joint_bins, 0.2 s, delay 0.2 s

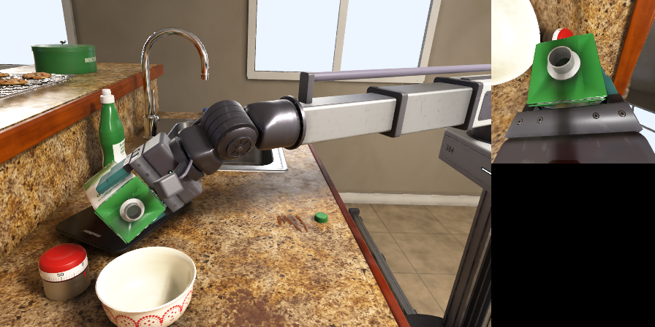R joints -28 183 182 -25 -38 -60, 874 386 1038, 82 14 -56, 55 12 83, 66. Torso joints 671. Camera 704 834 1278, -1 -93 -37, -100 0 2

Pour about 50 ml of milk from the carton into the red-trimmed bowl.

127 128 128 114 128 131 158 128
